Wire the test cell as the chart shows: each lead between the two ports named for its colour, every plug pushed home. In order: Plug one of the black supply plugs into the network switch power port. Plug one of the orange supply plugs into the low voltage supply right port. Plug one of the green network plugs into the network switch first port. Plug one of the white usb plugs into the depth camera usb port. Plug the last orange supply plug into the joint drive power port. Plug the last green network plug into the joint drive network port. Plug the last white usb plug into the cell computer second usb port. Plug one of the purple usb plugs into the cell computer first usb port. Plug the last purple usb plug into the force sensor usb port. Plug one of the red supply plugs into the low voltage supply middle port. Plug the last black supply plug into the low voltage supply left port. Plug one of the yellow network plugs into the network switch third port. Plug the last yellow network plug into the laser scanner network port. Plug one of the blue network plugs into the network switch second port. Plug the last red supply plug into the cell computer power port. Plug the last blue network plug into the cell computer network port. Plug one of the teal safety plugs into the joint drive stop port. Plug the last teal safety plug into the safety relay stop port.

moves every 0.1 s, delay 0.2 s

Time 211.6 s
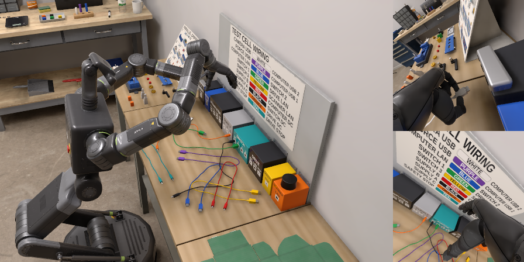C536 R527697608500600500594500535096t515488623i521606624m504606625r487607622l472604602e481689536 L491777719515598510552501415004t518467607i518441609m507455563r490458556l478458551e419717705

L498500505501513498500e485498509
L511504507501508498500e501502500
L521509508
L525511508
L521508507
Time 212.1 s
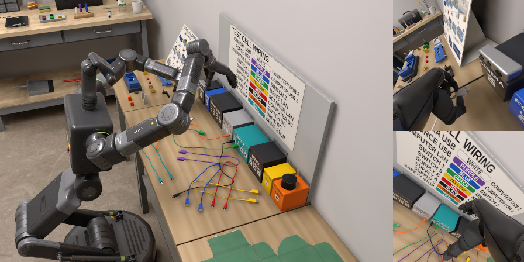C536 R527697608500600500594500535096t515488623i521606624m504606625r487607622l472604602e481690536 L490778721521597509532502405004t518467607i518441609m507455563r490458556l478458551e414716709

L515505505
hold
L502500500
hold
hold
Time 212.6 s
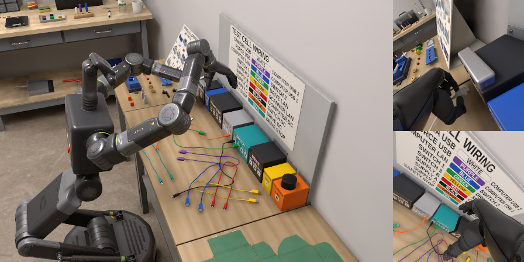C536 R527697608500600500594500535096t515488623i521606624m504606625r487607622l472604602e481690536 L498782724521597509532502405004t518467607i518441609m507455563r490458556l478458551e419719706

hold
L501498500500501503500
L503498500499501506500
L506498501498500509500
L507498501497500510500
L507497501498500507500
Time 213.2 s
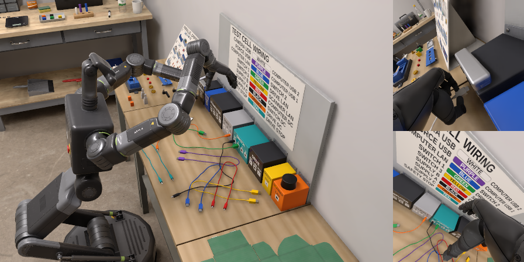C536 R527697608500600500594500535096t515488623i521606624m504606625r487607622l472604602e481690536 L499782725514599507531502405004t518467607i518441609m507455563r490458556l478458551e423720703

L506497501
L504498501500500501500
L503498501
hold
hold
